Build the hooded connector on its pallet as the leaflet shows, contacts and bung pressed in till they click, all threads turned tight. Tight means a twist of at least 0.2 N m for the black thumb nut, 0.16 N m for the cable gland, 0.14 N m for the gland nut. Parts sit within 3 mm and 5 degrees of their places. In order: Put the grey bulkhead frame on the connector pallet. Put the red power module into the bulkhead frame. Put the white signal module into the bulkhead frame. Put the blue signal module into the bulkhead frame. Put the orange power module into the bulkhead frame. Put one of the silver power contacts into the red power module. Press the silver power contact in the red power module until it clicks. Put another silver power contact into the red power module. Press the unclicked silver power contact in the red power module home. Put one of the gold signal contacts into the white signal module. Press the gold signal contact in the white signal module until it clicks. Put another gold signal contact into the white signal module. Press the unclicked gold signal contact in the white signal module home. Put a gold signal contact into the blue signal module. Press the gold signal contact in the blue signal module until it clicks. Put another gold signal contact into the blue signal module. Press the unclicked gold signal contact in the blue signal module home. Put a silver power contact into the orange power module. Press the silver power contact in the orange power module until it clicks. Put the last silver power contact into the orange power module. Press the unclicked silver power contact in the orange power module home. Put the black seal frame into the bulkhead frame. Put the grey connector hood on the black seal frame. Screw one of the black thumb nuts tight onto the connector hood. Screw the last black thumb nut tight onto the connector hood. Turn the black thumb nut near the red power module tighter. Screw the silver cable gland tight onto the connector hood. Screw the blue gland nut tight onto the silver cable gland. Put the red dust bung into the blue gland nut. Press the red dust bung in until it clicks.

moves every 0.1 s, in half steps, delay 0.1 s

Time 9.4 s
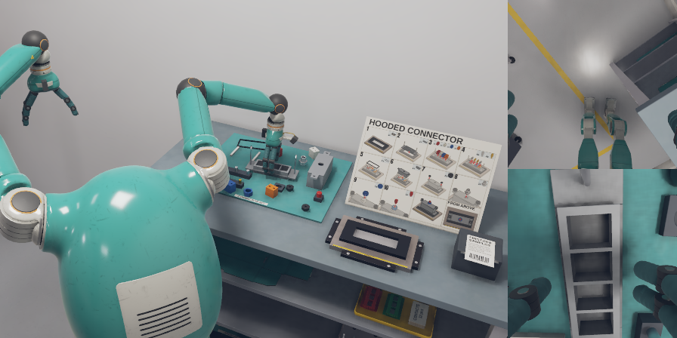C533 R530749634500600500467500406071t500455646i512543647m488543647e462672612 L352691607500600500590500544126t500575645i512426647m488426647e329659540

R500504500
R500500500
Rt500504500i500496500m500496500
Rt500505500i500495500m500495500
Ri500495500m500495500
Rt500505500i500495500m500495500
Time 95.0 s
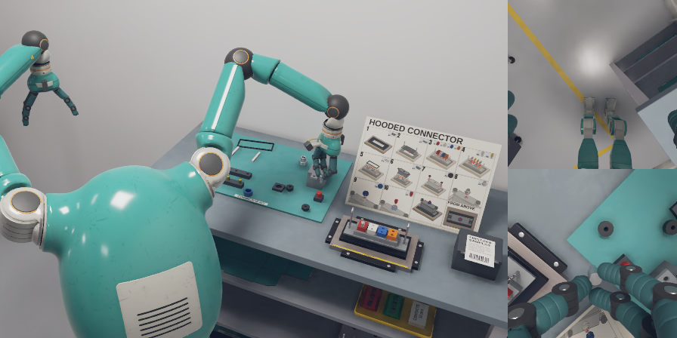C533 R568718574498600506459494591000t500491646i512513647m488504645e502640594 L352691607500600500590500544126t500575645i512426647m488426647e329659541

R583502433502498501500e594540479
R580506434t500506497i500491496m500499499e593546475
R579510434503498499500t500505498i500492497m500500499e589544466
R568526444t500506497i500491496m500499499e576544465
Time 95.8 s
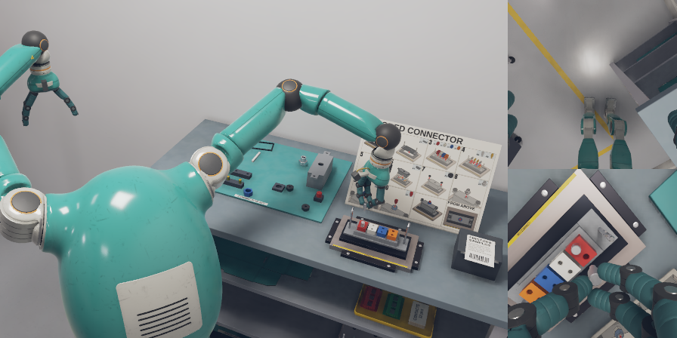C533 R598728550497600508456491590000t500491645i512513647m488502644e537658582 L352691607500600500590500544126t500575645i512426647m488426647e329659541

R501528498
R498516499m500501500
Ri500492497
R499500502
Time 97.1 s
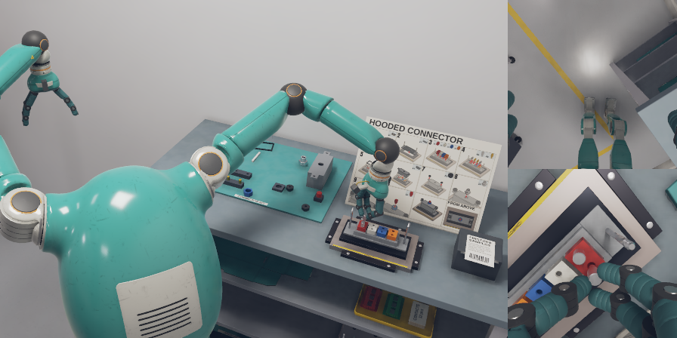C533 R598736549497600509456491590000t500491645i512512647m488504645e538660582 L352691607500600500590500544126t500575645i512426647m488426647e329659541

R500510500
R500510500
R500512500t500505498i500491497
Rt500507497i500490496m500499499
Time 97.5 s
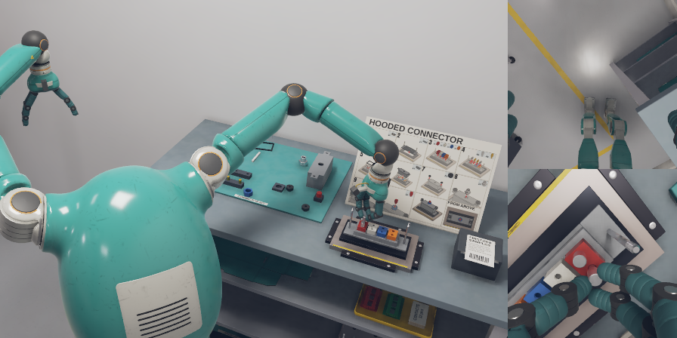C533 R598737549497600509456491590000t500491645i512512647m488504645e538660582 L352691607500600500590500544126t500575645i512426647m488426647e329659541

Rt500508497i500489496m500498499
Rt500509496i500488495m500497499
Rt500510495i500487494m500496498
Rt500508497i500489496m500497499
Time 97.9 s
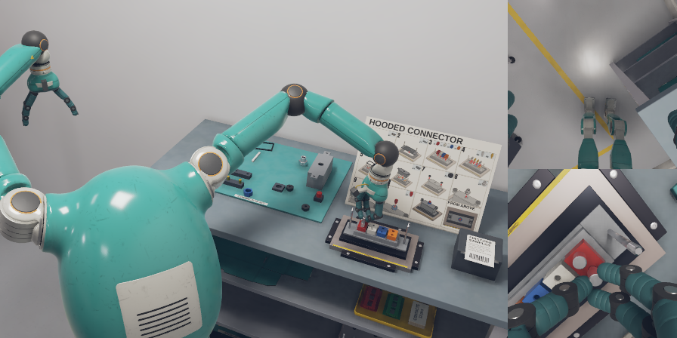C533 R598738549497600509456491590000t500491645i512512647m488502644e539660582 L352691607500600500590500544126t500575645i512426647m488426647e329659541

R500502500t500503499i500496499m500500499
R500500500t500499500i500501500m500502500
R500500500t500498500i500502500m500504501
R500498500t500496500i500503500m500505501
R500488500494500498500t500495500i500504500m500505501
R498476504490500498500t500493500i500506499m500510501
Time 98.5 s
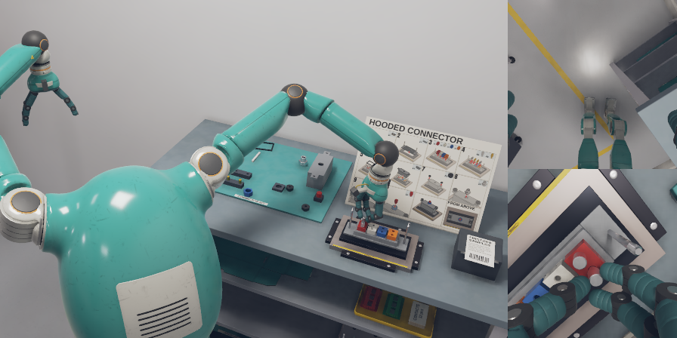C533 R598737549497600509457491590005t500488645i512515647m488506644e538659582 L352691607500600500590500544126t500575645i512426647m488426647e329659541

R493472512488500497500i500503499m500509501
R486476518489500495500i500500499m500508502
R483488519i500498500
R485500520t500499500
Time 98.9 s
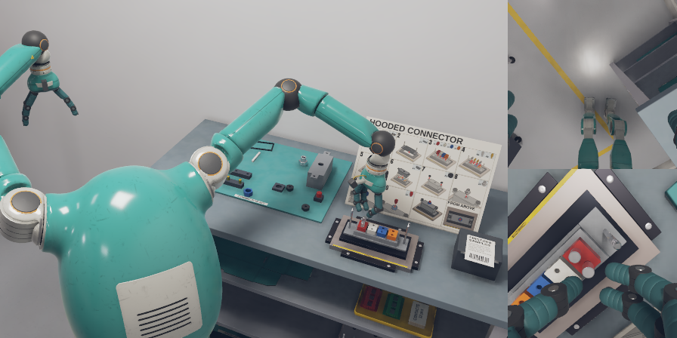C533 R596732551500600501456499590017t500483645i512519646m488514645e533657585 L352691607500600500590500544126t500575645i512426647m488426647e329659541

R491508511
R497512503m500501500
R500514500
R500514500
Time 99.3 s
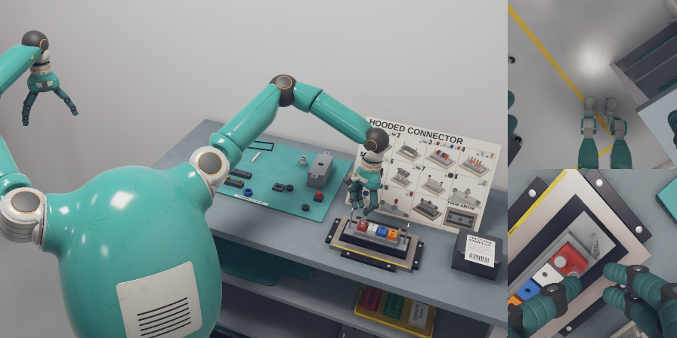C533 R594734554500600500456500590018t500482645i512517646m488517647e531656587 L352691607500600500590500544126t500575645i512426647m488426647e329659541

R501512498
R501514498
R502518496
R502518496t500498502
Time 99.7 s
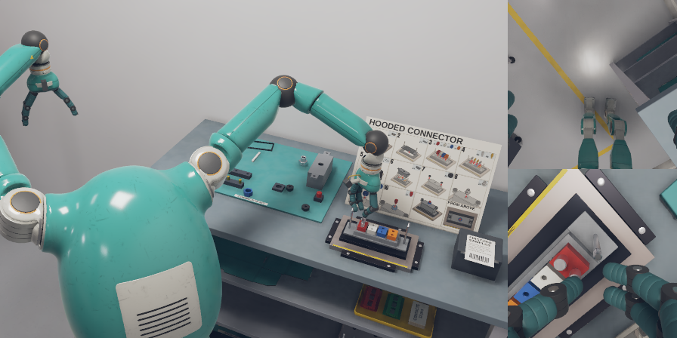C533 R594735553501600500456500590016t500484644i512517646m488517647e532656587 L351691607500600500590500544126t500575645i512426647m488426647e329659541

R501518498t500497502
Rt500496502
R499510502t500495502
Rt500494503
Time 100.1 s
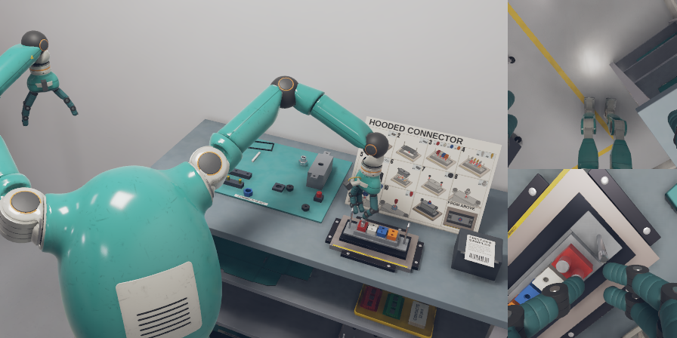C533 R595736553501600500456501590016t500484644i512517646m488517647e532656587 L351691607500600500590500544126t500575645i512426647m488426647e329659541

R499508502
R499498502t500494503
R500486500t500492502i500501500m500502500
R501464498
R494446504500502500500t500500499
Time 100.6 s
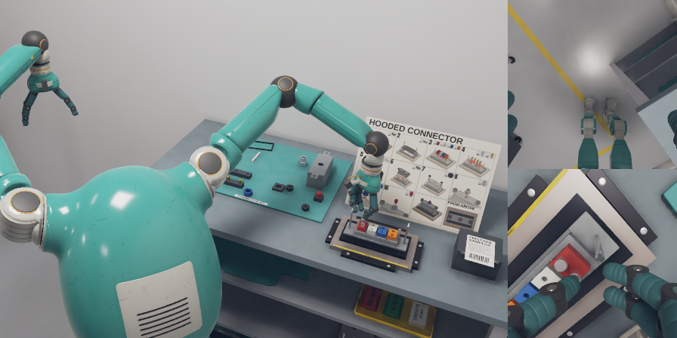C533 R595735553500600500456500590021t500479647i512517646m488517647e532656587 L352691607500600500590500544126t500575645i512426647m488426647e329659541

R468444523500508500500t500503499i500501500
R440454544500516500500
R416474560500524500500
R403490569499526502500
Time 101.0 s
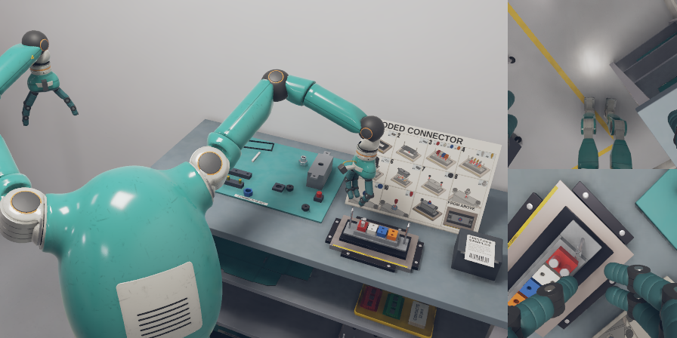C533 R588724558501600500462500593023t500479646i512518646m488519647e523652591 L352691607500600500590500544126t500575645i512426647m488426647e329659541

R399498572499528502500
R400500570499528502500
R400500570500528500500
R399498572500528500500
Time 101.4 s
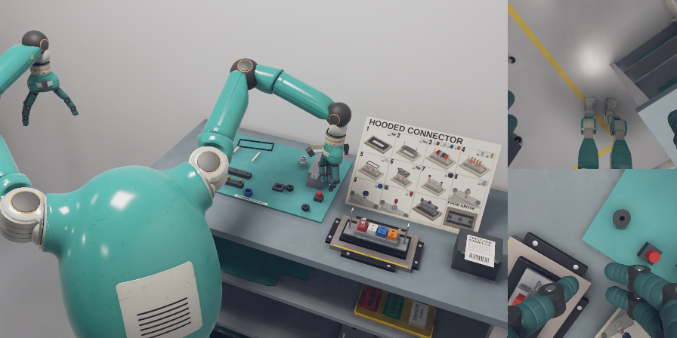C533 R567723573501600500482500598022t500480646i512519646m488519647e500650602 L352691607500600500590500544126t500575645i512426647m488426647e329659541

R399498572499528502500e382512517
R402498571501528503500e382520510
R402498571502528501500e384528502
R400500570500528500500e382534495
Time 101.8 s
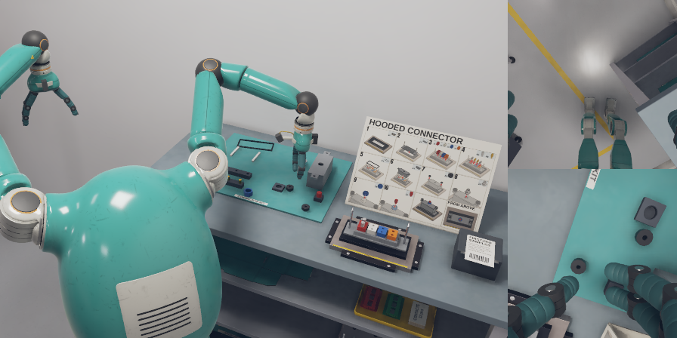C533 R543723590501600500505500600022t500480646i512519646m488519647e468655607 L352691607500600500590500544126t500575645i512426647m488426647e329659541

R397498567499528502500e389536485
R395498562501528503500e393536476
R392500549502526501500e391538464
R389504540502526501500e397540456
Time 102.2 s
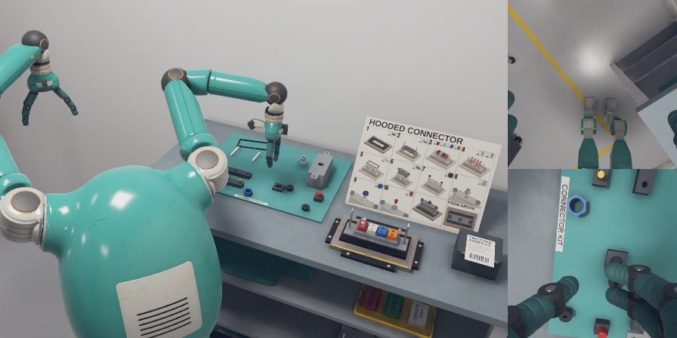C533 R521723604501600500525500597022t500480646i512519646m488519647e443664602 L352691607500600500590500544126t500575645i512426647m488426647e329659541

R406526527499522502500e416546462
R433552519499516502500e441550475
R465564511e469544491
R489562504e490536502
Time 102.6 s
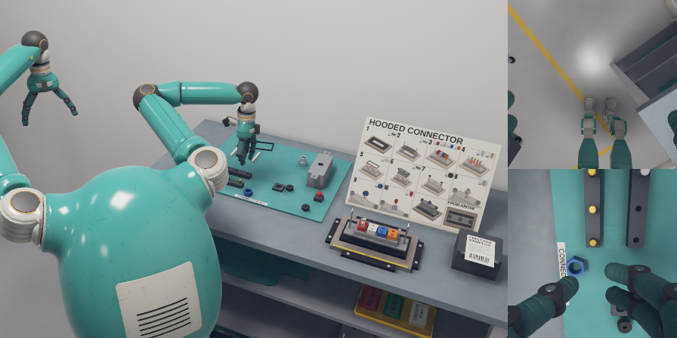C533 R504729609501600499538500593022t500480646i512519646m488519647e430672597 L351691607500600500590500544126t500575645i512426647m488426647e329659541

R500550500
R500532500
R501516498
hold
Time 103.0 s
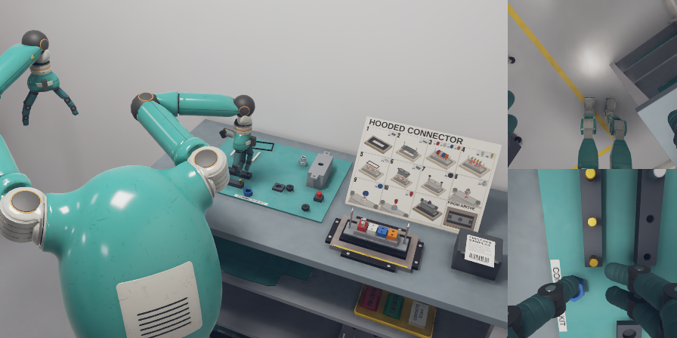C533 R502740610500600500539500592022t500480646i512519646m488519647e429679597 L352691607500600500590500544126t500575645i512426647m488426647e329659541

R502500501
hold
R500500500
hold
R500506500
R502518501
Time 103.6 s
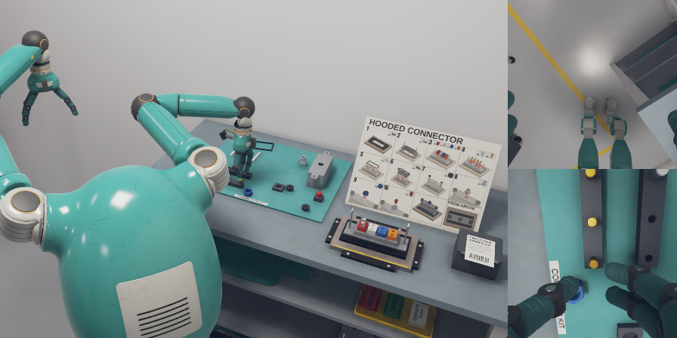C533 R502740610500600500539500592022t500480646i512519646m488519647e429679598 L352691607500600500590500544126t500575645i512426647m488426647e329659541

R502528501
R501534503
R499532502
R500526500
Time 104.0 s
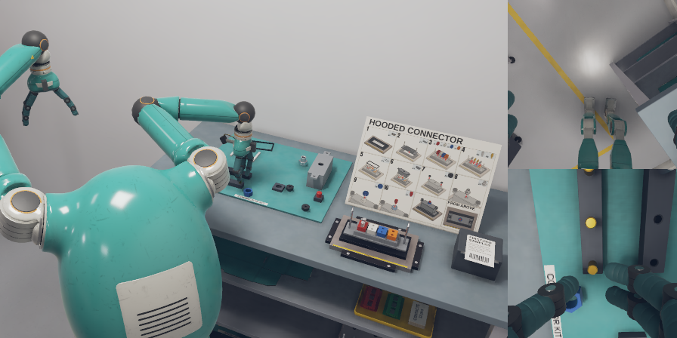C533 R503746610500600500539500592022t500480646i512519646m488519647e429682598 L352691607500600500590500544126t500575645i512426647m488426647e329659541

R500516500
hold
hold
Rt500505499i500496500m500496500
